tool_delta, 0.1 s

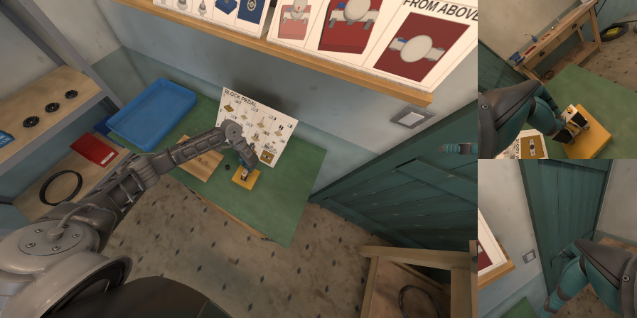R 415 234 133, 0 82 57, 100 0 -1, 96, tips 15 -12 123, 21 106 124, 4 106 125, -13 107 122. L 39 705 299, 0 100 1, -76 0 65, 1, tips 19 -35 123, 16 -59 124, 6 -44 68, -10 -40 60. Base. Head 31 64. Camera 846, 0 90 44, 100 0 0

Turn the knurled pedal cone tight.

R500500500 L499499498500500557499t495493498i502509497m500500497r500500498 B500500500
